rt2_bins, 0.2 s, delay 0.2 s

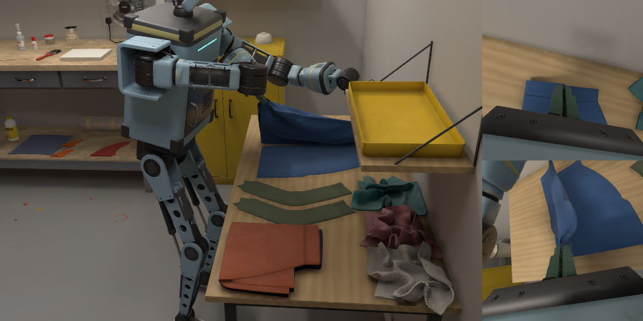R 273 152 1021, 50 31 -81, 23 -95 -22, 3. L 685 272 917, 48 11 -87, 22 -98 0, 3. Base. Camera 847 -1685 1717, -31 84 -45, 94 33 -4

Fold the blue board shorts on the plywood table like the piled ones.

0 128 128 128 128 128 128 255 128 128 128 128 128 128 243 129 123 128
